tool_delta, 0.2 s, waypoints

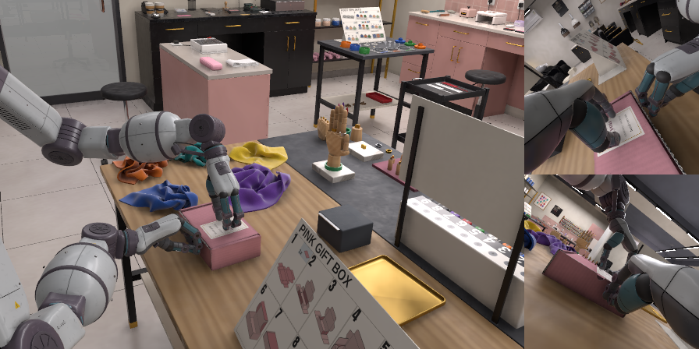R -167 754 1084, 60 75 29, 67 -66 34, 0, tips 21 58 151, 35 62 154, 7 62 153. L -85 703 1152, 5 100 -4, -52 6 85, 33, tips 21 -31 153, 30 -85 154, 6 -85 154. Base. Camera 794, 1 44 90, 100 -3 0

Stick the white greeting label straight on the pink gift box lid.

R500501500t503519490i494484492m500492496 L507499510500503501501t500500500i500500500m500500500 B500500500
